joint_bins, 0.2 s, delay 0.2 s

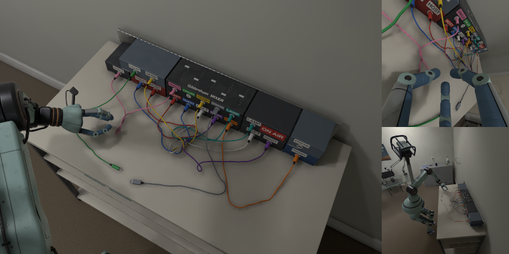R joints -50 53 92 106 -75 31, 454 259 95, 60 -65 -46, -48 -76 45, 21, tips 0 -19 146, 16 9 147, -16 9 147. Torso joints 234. Base. Camera 63 -262 1046, 46 24 -86, 48 -88 2

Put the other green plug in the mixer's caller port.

128 128 126 152 123 137 39 128 128 128 128 128 128 128 128 128 128 128 128 128
